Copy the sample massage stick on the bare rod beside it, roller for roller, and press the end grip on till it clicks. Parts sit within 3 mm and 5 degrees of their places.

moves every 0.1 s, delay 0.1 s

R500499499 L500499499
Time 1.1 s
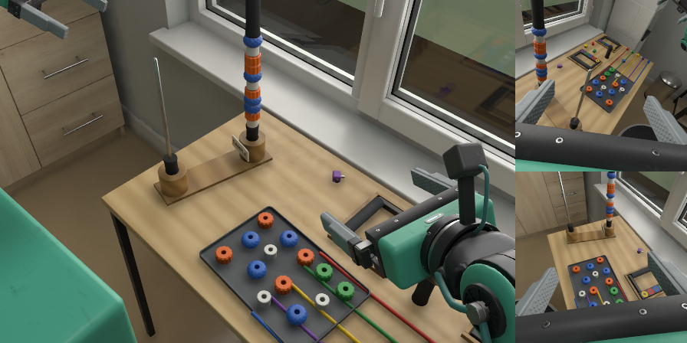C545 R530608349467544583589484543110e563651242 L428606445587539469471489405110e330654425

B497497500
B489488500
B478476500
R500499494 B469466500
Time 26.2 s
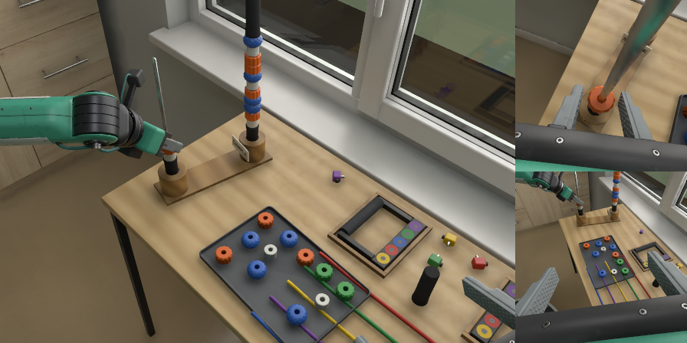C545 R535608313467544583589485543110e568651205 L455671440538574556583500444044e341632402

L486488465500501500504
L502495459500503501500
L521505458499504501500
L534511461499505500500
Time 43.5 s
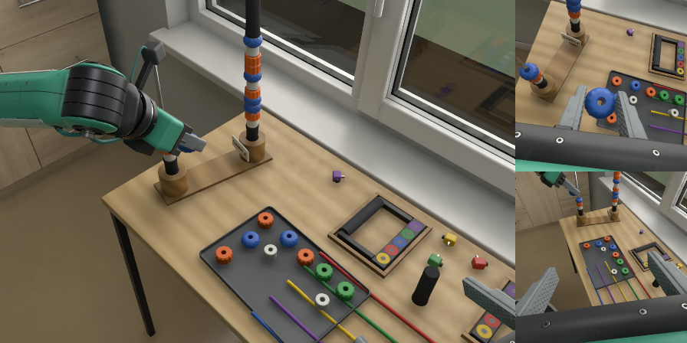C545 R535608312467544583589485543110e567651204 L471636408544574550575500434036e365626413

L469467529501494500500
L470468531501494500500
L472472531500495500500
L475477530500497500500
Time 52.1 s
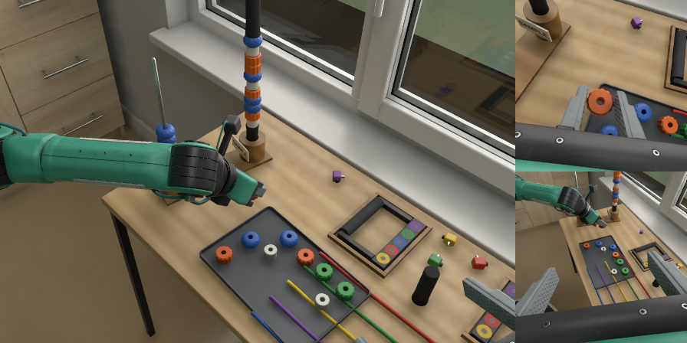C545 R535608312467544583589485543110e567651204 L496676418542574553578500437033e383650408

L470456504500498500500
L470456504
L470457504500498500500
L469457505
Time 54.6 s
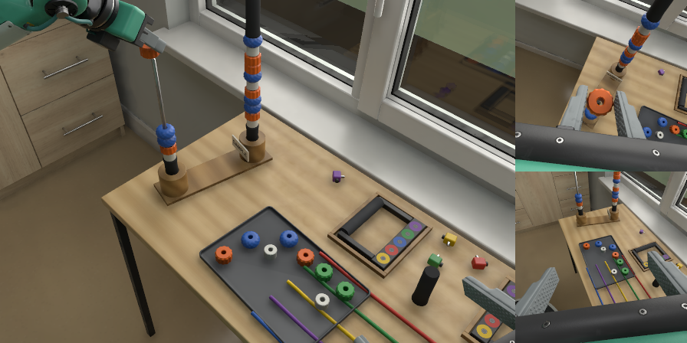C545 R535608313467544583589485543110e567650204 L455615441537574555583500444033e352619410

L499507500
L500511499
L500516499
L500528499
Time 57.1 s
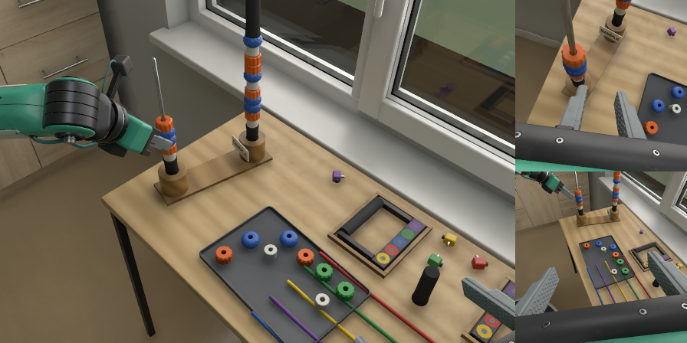C545 R534608312467544583589485543110e567651204 L457655420540576552579500439034e343630404

L542517469498507502500e549526510
L542519469498507502500e550525507
L543518470498507502500e550521505
L542518470498507502500e549519502
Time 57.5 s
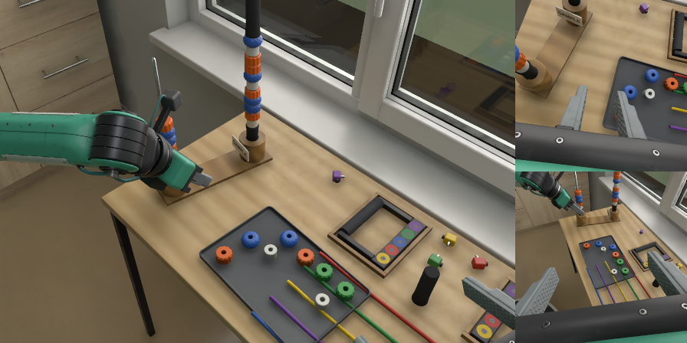C545 R535608312467544583589485543110e567650204 L476663407542578546573501432034e364640409

L542518470498507501500
L542518471498506501500
L542518471498506502500
L542517470498507502500
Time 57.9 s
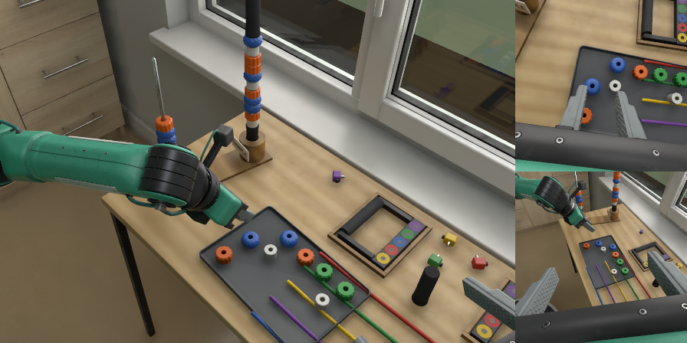C545 R535608312467544583589485543110e567650204 L495671394544581540566501425034e385648408

L542517470498507501500
L542518470498507501500
L541519471498507502500
L540520472498507501500
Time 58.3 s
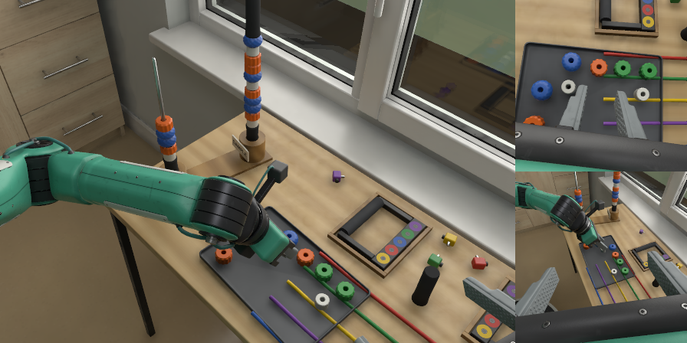C545 R535608312467544583589485543110e567650204 L514679381545583533558501418034e405654404

L537522474499506501500e534507485
L531524477499505501500e529507485
L520520485499503500500e518507489
L509517492499502500500
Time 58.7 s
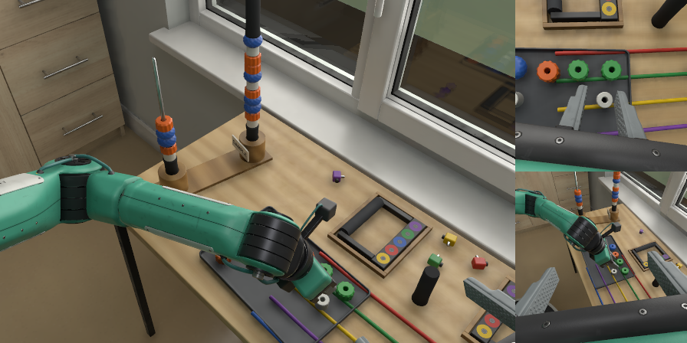C545 R535608312467544583589485543110e567650204 L529689370545585527551501414034e420658397

L503509497
hold
hold
hold
hold
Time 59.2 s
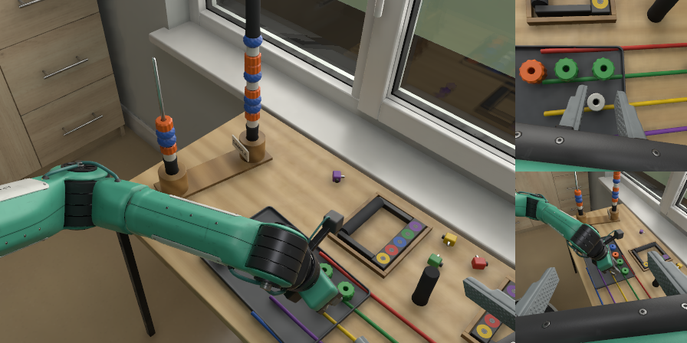C545 R535608312467544583589485543110e567650204 L531692369546585526550500413034e422659395

hold
L498499501
hold
L499499501
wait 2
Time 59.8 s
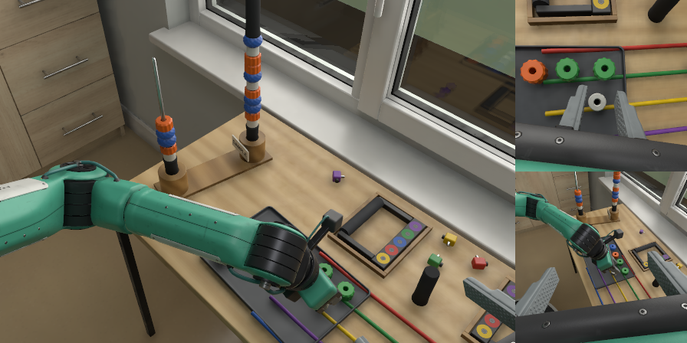C545 R535608312467544583589485543110e567650204 L531692370546585526550500413034e422659396

L499504500
L498509501
L498513501
L498514500
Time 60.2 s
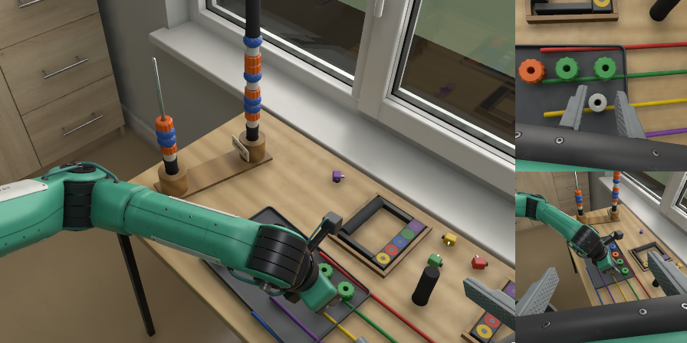C545 R535608312467544583589485543110e567651204 L530694370546585526550500413034e422660395

L499513500
L499510501
L499506500
hold
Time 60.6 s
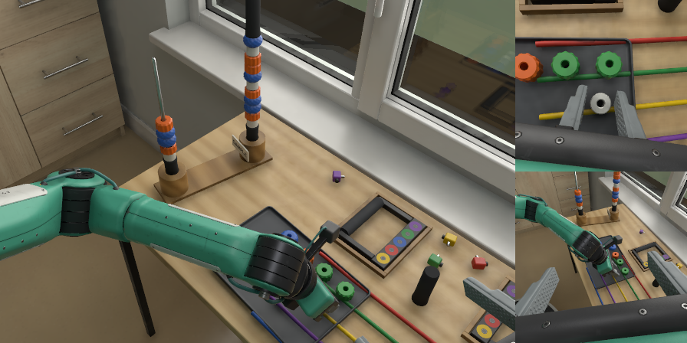C545 R535608312467544583589485543110e567650204 L530700370546585526550500413034e420663394

hold
L499499500500500500466
hold
hold
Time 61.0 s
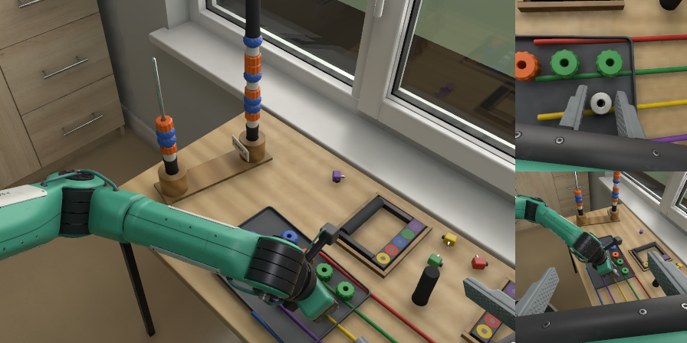C545 R535608312467544583589485543110e567650204 L530701370546585526550500413030e420663394

hold
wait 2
L499491499
L498481500
L492469505500499499500
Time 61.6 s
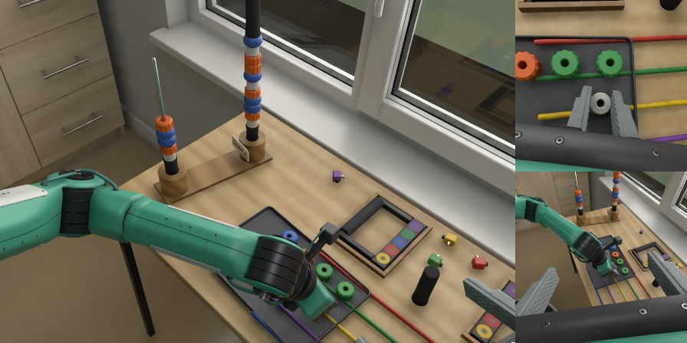C545 R535608312467544583589485543110e567651204 L530700370546585526550500413023e420662394

L484461512500497499500
L476459518500496500500
L471461523500495501500
L467463525500494500500
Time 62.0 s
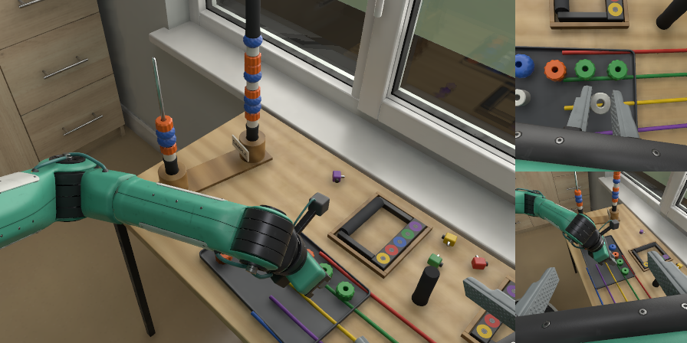C545 R535608312467544583589485543110e567651205 L524685374545585528553500415023e417657399

L465465525500494500500
L464465526500494500500
L465465527500494500500
L465465527500493500500
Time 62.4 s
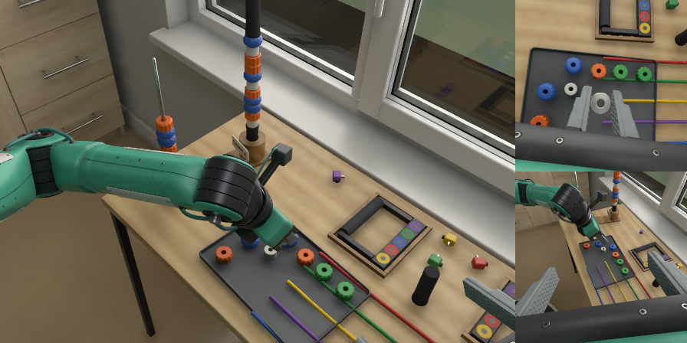C545 R535608312467544583589485543110e567651204 L510670385543585532560500420023e405650406

L464465527500493501500
L464466526500494501500
L465466526500494500500
L465466526500494500500
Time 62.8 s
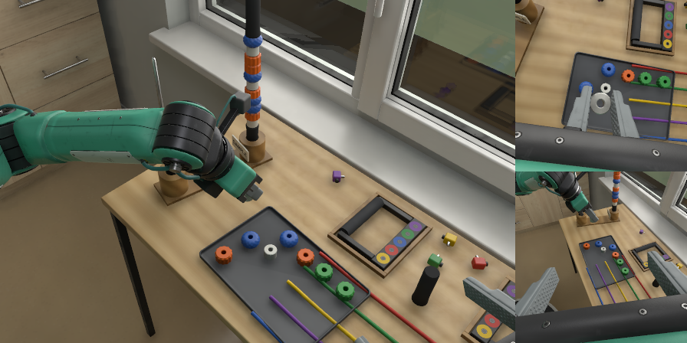C545 R535608312467544583589485543110e567651204 L495655397539585536567500426023e393642411

L464465526500494500500
L464465526500494500500
L465466526500494500500
L465466526500494500500e471478502
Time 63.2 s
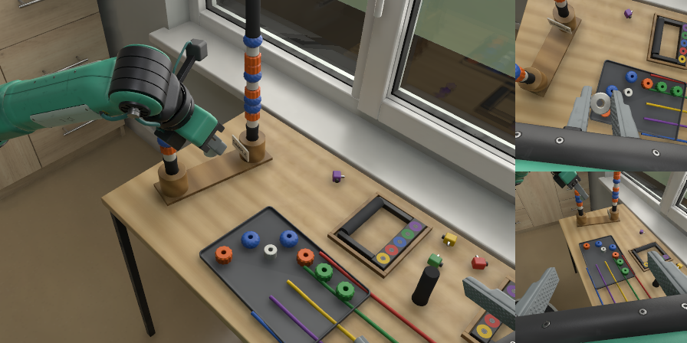C545 R535608312467544583589485543110e567651204 L479640409536585539574500432023e379634413

L465466526500494500500e468471501
L465466527500494500500e468469499
L465468529500494500500e470476497
L468472530500495500500
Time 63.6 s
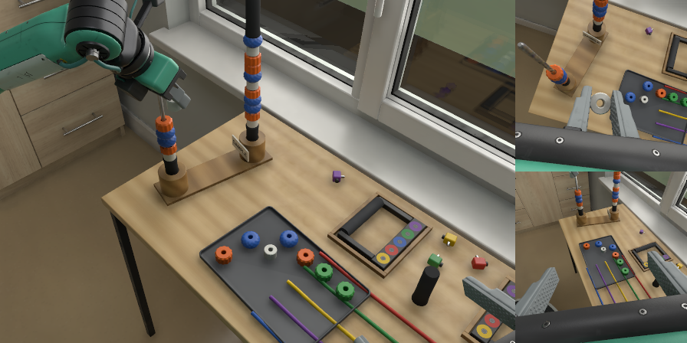C545 R535608312467544583589485543110e567650204 L465626420532585542580500439023e365622414

L472476530501496500500
L480484525
L487492518
L494496509
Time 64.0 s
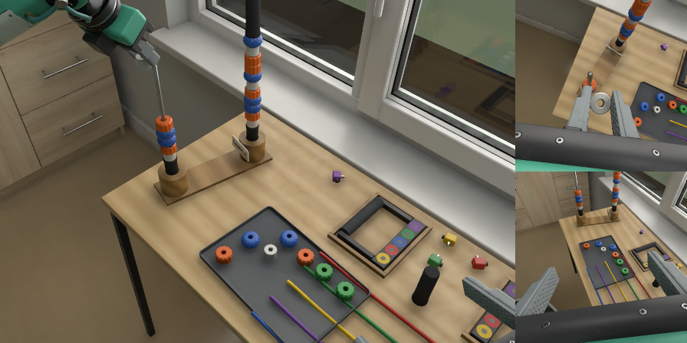C545 R534608312467544583589485543110e567651204 L453616433530585544583500444023e356617412

L498498502
hold
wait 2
L500499499
L501499498
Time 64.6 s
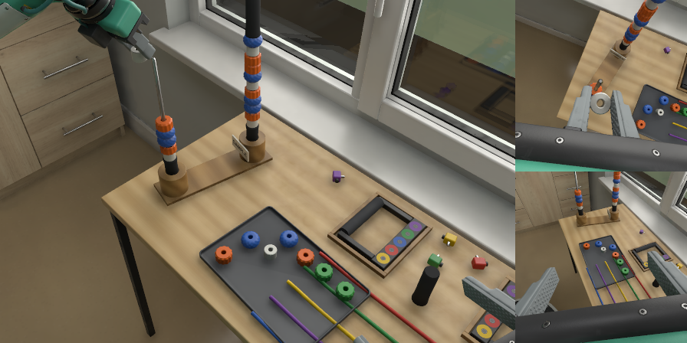C545 R535608312467544583589485543110e567651204 L451615436530585544583500444023e355617411

hold
hold
hold
L503500507
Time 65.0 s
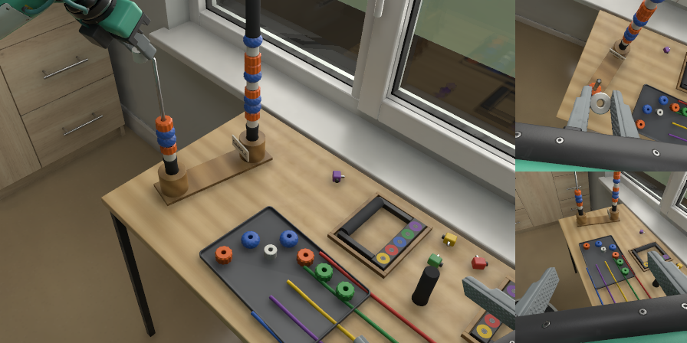C545 R535608312467544583589485543110e567651204 L452615435530585544583500444023e355617411

L507501514
L509502515
L507503513
L503504507
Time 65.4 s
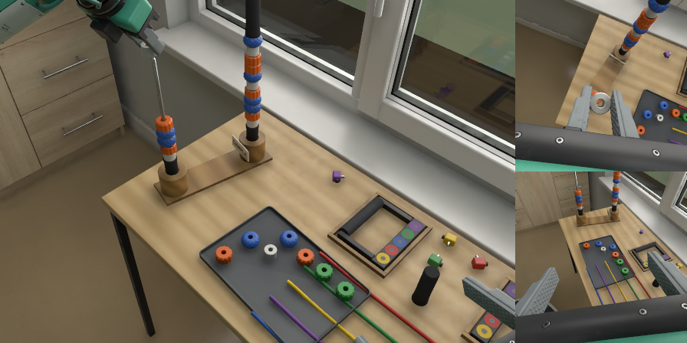C545 R535608313467544583589485543110e567651204 L455616441530585544583500444023e358617412

L501506502
L500507499
L499509499
L499517499
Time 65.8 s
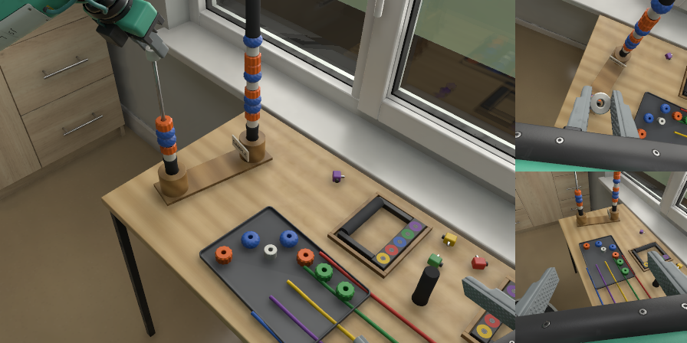C545 R535608312467544583589485543110e567651204 L456619442530585544583500444023e358618412

L500528499
L500540499
L500549499
L500549499
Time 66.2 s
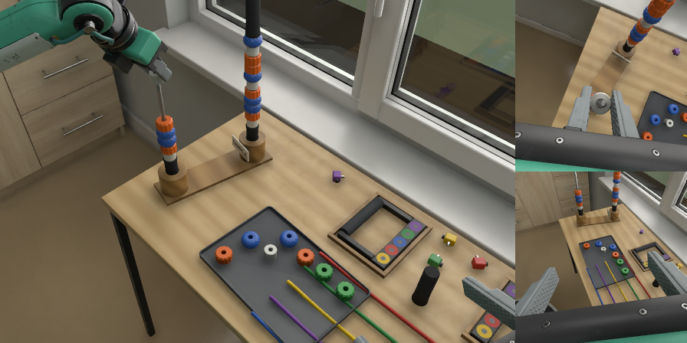C545 R535608312467544583589485543110e567651204 L456634442530585544583500444023e354623410

L500544499
L500532499
L500520499500499500515
L500508499500499500513
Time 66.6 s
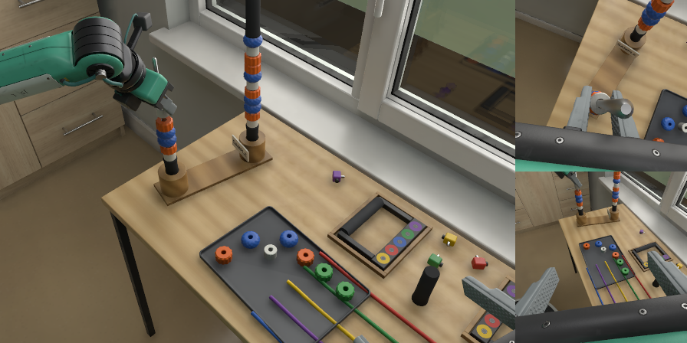C545 R535608312467544583589485543110e567651204 L456651442530585544583500444023e350628408

L500501499
hold
L499499499
hold
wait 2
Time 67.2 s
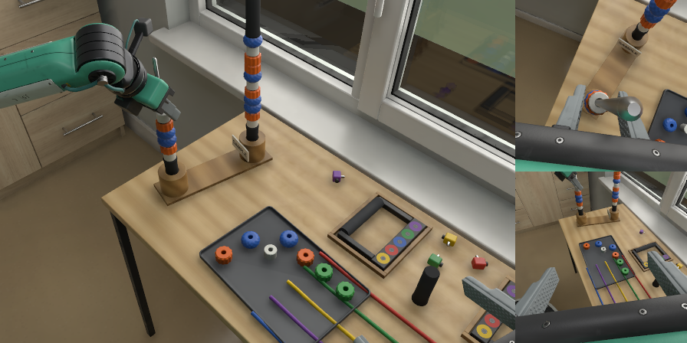C545 R535608312467544583589485543110e567651204 L456652442530585544583500445036e350629407

hold
hold
L495496493
L491493485
L486490473e487490496
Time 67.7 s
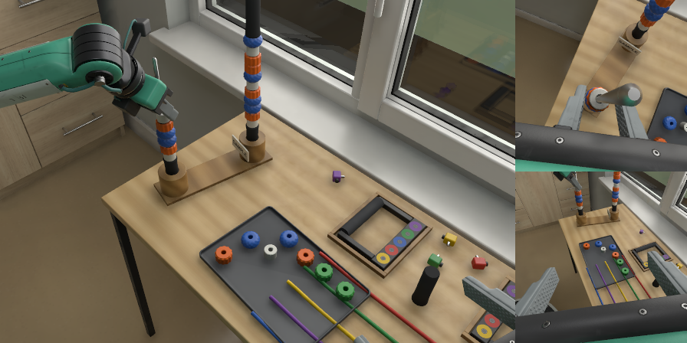C545 R535608313467544583589485543110e567651204 L455651440530585544583500445036e349629407

L487491465500500500511
L506501465500499500500
L528515470499497501500
L542524477499497501500
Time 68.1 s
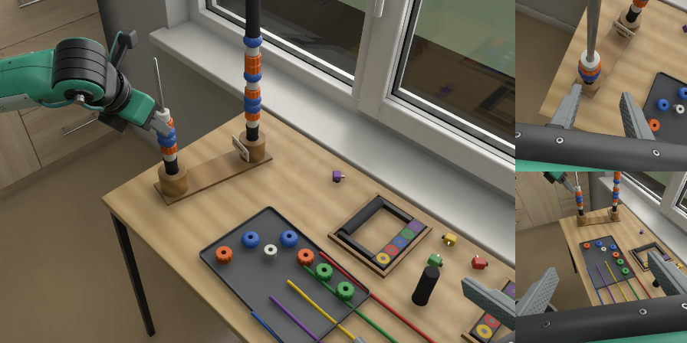C545 R534608312467544583589484543110e567651204 L455651426529584545584500446047e346627406

L545525483500497500500
L544525485500497500500
L544525485500497500500
L545525486500497500500
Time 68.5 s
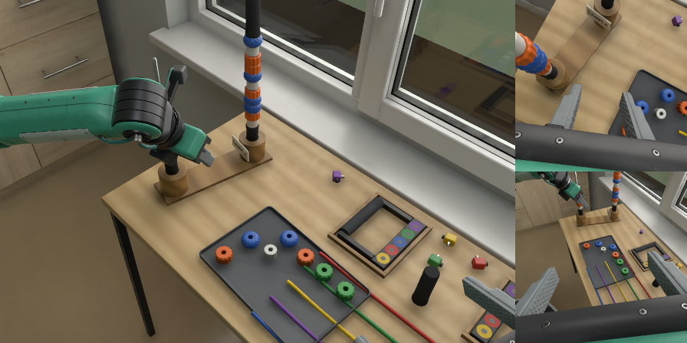C545 R535608312467544583589485543110e568650205 L474662419527585546586500450047e368638411

L544525486500497500500
L544526485500497500500
L544526485
L544526486500498499500
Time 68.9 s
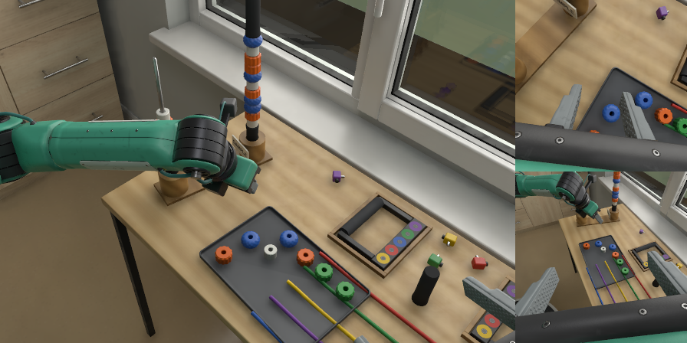C545 R535608312467544583589485543110e567650204 L494673413524585547589500454047e389646409

L542527487500497499500
L538529488501497500500
L533529489
L521524493500499499500
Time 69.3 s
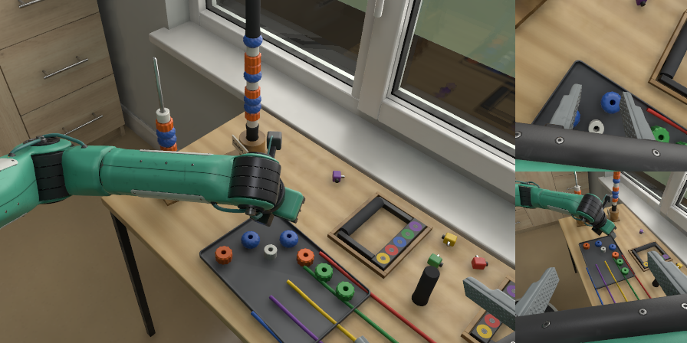C545 R535608312467544583589485543110e567650204 L512686407522585548590501457047e408653404

L510518497
L503509499
L500502500
hold
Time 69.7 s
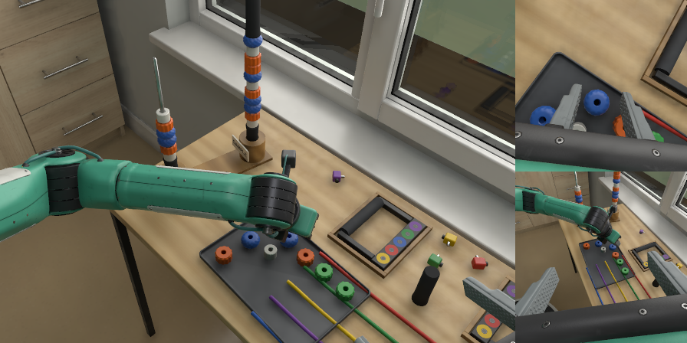C545 R535608312467544583589485543110e567650204 L517692406522585548591500458047e414656400

hold
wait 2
L498499501
hold
hold
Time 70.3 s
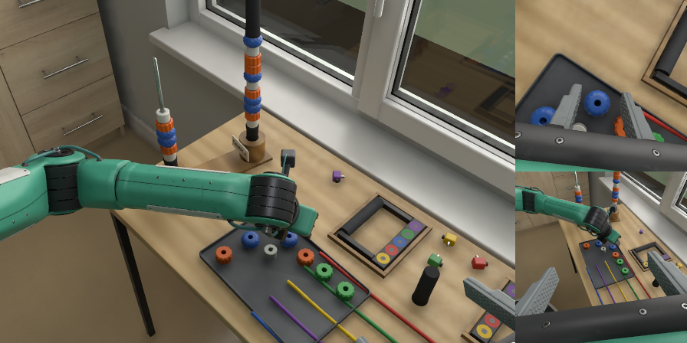C545 R535608312467544583589485543110e567651204 L517692406522585548591500458047e413656401

hold
L499504499
L498510499
L498513499
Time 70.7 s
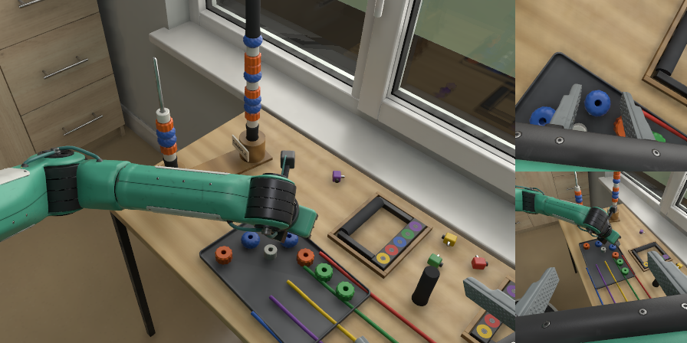C545 R535608312467544583589485543110e567650204 L517694406523585548591500458047e413657400

L499513500e500502498
L499513500
L499511500
L499506500
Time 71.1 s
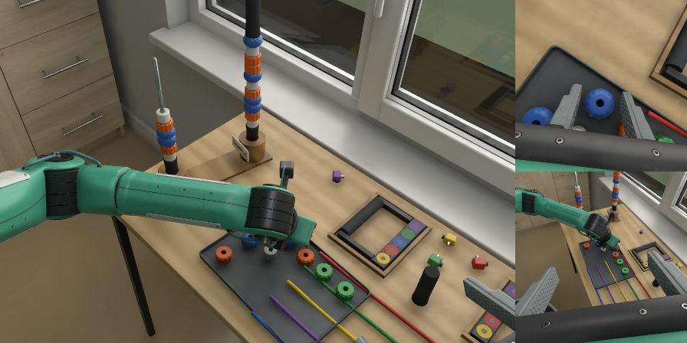C545 R535608312467544583589485543110e567650204 L516700406522585548591500458047e413658400

hold
hold
L499499500500500500460
L499499500500500500460
L499499499500500500463
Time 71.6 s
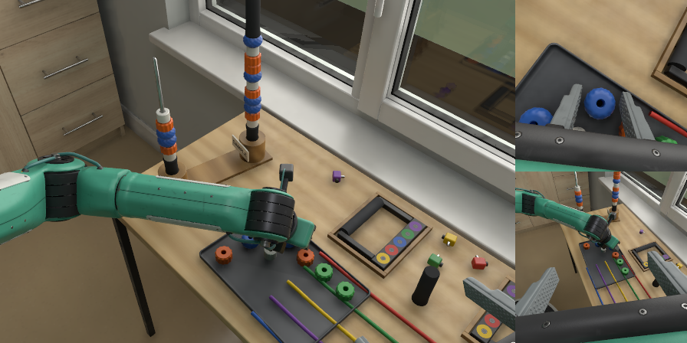C545 R535608312467544583589485543110e567650204 L516701406522585548591500458037e412659399

hold
L499499500
hold
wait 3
L499490500
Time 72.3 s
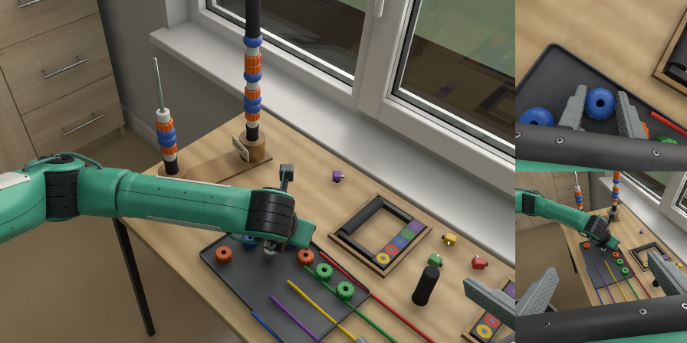C545 R535608312467544583589485543110e567650204 L516701406522585548591500458036e412659399

L498480500
L492468502
L483459504500501500500
L475454507
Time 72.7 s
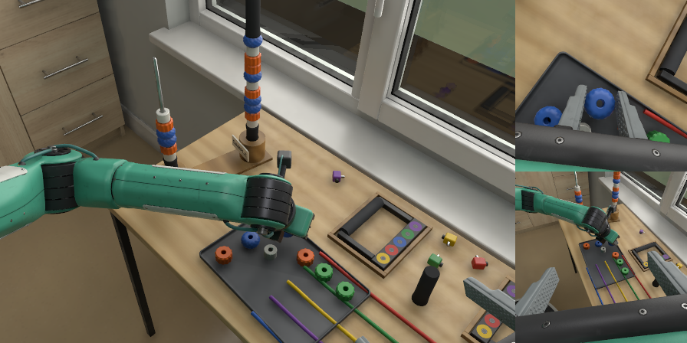C545 R535608312467544583589485543110e567650204 L514691407523585548591500458036e412656401

L470454509500502500500
L466456511500503500500
L464458511
L464457511500502500500
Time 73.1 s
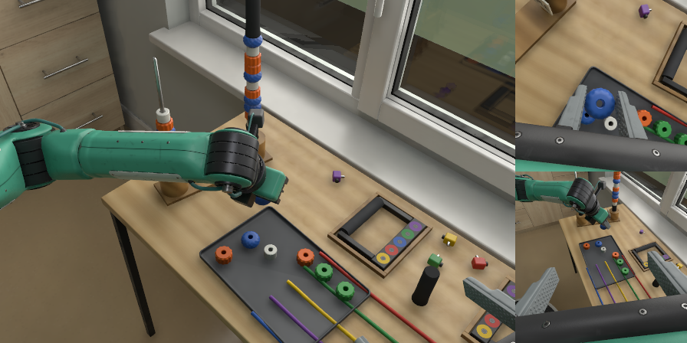C545 R535608312467544583589485543110e567650204 L501672411525584548589500454036e401648407

L464457511500503500500
L463458511500503500500
L464458511500502500500
L464458511500502501500
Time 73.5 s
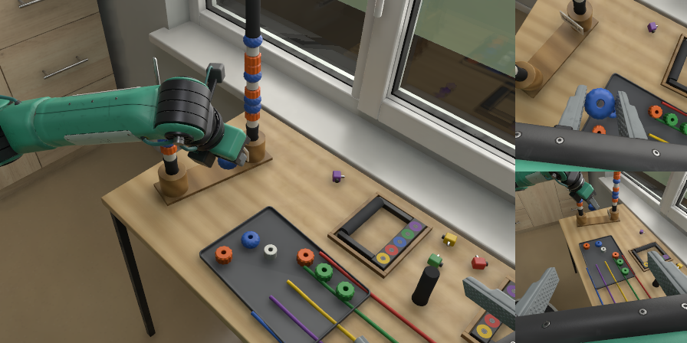C545 R535608312467544583589485543110e567650204 L486654415527584547587500451036e387639412

L464458511500503501500
L463458511500503500500
L463457511
L464458512500502500500e469475500
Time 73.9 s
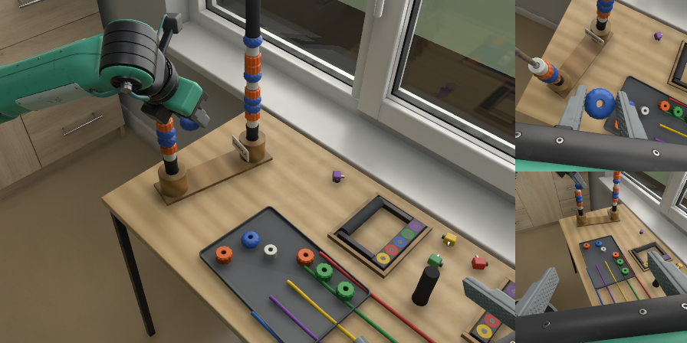C545 R535608312467544583589485543110e567650204 L470636420528584546585500448036e374630414

L465460514500503500500e464469498
L466463519e466472495
L469469522499502500500e474482494
L478480520e481489495
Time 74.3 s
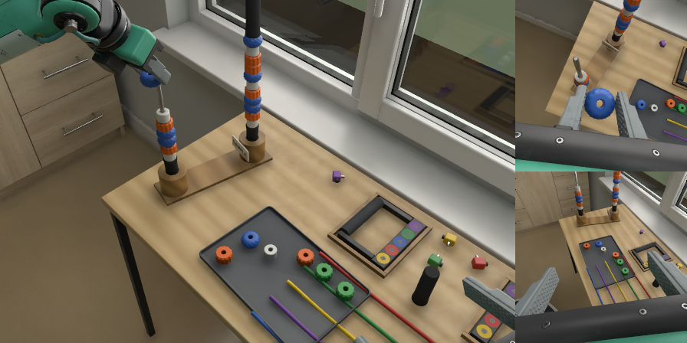C545 R535607312467544583589485543110e567650204 L455619428529585545584500445036e359618412

L487490516e489495497
L494495509501500500500e497500499
Le500502500
hold
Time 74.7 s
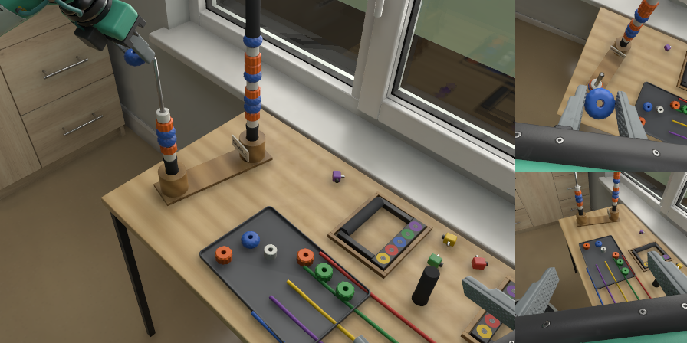C545 R535608312467544583589485543110e567651204 L450615434530585544583500444036e353615411

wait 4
L500499499
hold
hold
hold
L504500506
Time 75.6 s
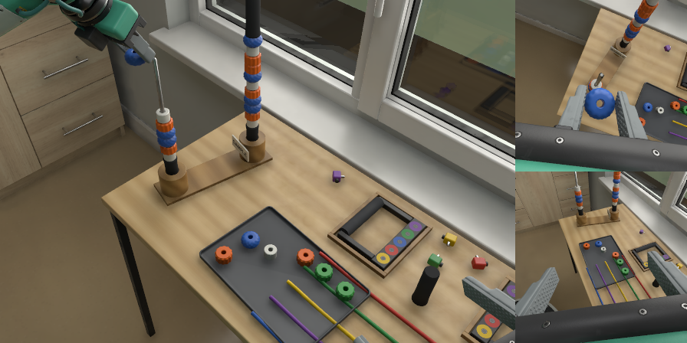C545 R535608312467544583589485543110e567650204 L451615434530585544583500444036e353615411

L509501513
L511501517
L511501517
L507502511
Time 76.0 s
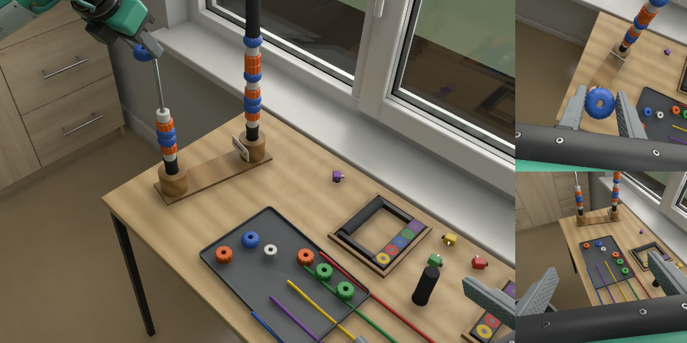C545 R535608312467544583589485543110e567650204 L454616439529585544583500444036e357616412

L503504505
L500506501
L499508500
L499512499
